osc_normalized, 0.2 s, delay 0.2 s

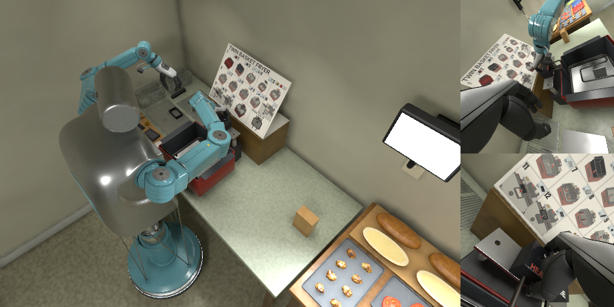R 542 64 1011, -1 -13 -99, 100 -4 0, 47, tips 7 14 123, 16 75 125, 4 77 125. L 442 319 1132, 0 0 -100, -64 77 0, 34, tips 15 -22 125, 21 -71 126, 4 -71 125. Base. Camera -139 -799 2139, 41 47 -78, 75 -66 -1

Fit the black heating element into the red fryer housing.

[-0.003, 0.003, -0.052, 0.000, 0.000, 0.000, 0.34, 0.000, 0.000, 0.000, 0.000, 0.000, 0.000, 0.000, 0.000, 0.000, 0.000, 0.000, 0.000, 0.000, 0.000, 0.000, 0.30, 0.000, 0.000, 0.000, 0.000, 0.000, 0.000, 0.000, 0.000, 0.000, 0.000, 0.000, 0.000]
